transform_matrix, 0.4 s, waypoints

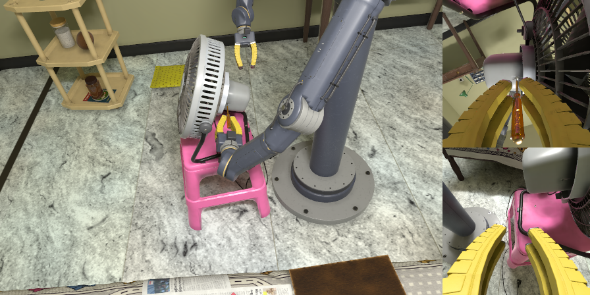R 370 -202 658, 0 77 -64, 100 0 0, 35. L 470 137 658, 2 -100 -1, 96 2 28, 10. Camera 424 1111 1589, 6 -67 -74, -100 2 -10
right matrix: -0.001 1.000 0.001 0.370 0.642 0.000 0.767 -0.202 0.767 0.002 -0.642 0.658; gripper: 0.035
left matrix: 0.276 0.961 0.020 0.470 0.020 0.016 -1.000 0.137 -0.961 0.276 -0.015 0.658; gripper: 0.010

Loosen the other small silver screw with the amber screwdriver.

right matrix: -0.003 1.000 0.000 0.370 0.642 0.002 0.767 -0.202 0.767 0.002 -0.642 0.658; gripper: 0.034
left matrix: 0.276 0.961 0.020 0.471 0.021 0.015 -1.000 0.143 -0.961 0.276 -0.016 0.659; gripper: 0.000
